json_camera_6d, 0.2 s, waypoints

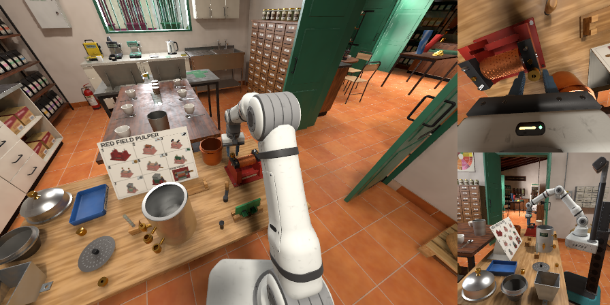R 21 6 849, 0 74 67, -99 11 -12, 36. Base. Camera 719, 0 -75 -66
{"arm": {"position": [0.021, 0.006, 0.849], "rotation": [0.161, 0.662, -0.732, -0.987, 0.106, -0.122], "gripper": 0.036}, "base": [0.000, 0.000, 0.000]}

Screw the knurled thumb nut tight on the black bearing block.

{"arm": {"position": [0.021, 0.005, 0.849], "rotation": [0.620, 0.524, -0.584, -0.784, 0.416, -0.460], "gripper": 0.036}, "base": [0.000, 0.000, 0.000]}
